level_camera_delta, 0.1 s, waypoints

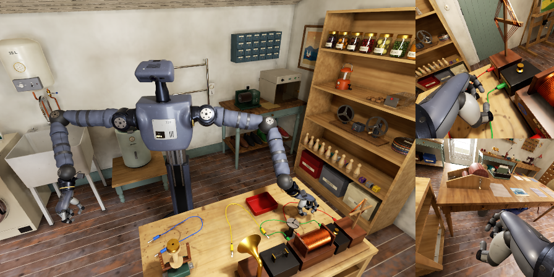R -645 797 669, 35 93 -9, -24 0 -97, 14, tips 17 26 106, 18 67 108, 6 44 74, -10 40 66, -21 39 60. L 464 864 708, 12 93 -35, -95 1 -31, 14, tips 17 -27 106, 17 -68 108, 7 -44 74, -10 -40 66, -21 -39 59. Base. Camera 1798, -2 50 86, 100 4 0

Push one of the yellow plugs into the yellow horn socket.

R500500500500500500501i500501499m500500500r500500501l500500500 L441501508500507501501t500500500i500500500m500500499r500500500l499499500 B500500500
